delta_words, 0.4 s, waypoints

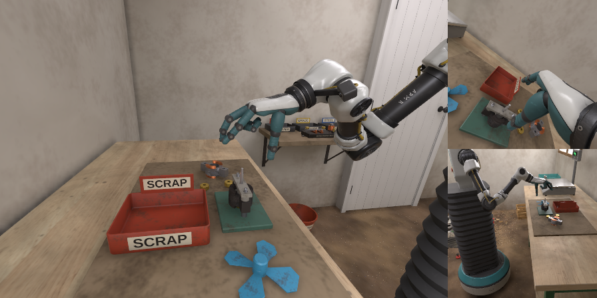R 56 131 419, -38 92 -5, -91 -38 -15, 96, tips 15 -12 123, 23 103 125, 7 105 126, -10 40 66, -21 39 59. Base. Camera 307, 1 31 95, 100 -2 0

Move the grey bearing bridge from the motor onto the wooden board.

R left 6 down 7 near 1 tipaway 1 tipright 7 close 27t500519501i501484500m500483500r500500500l500500499 B500500500
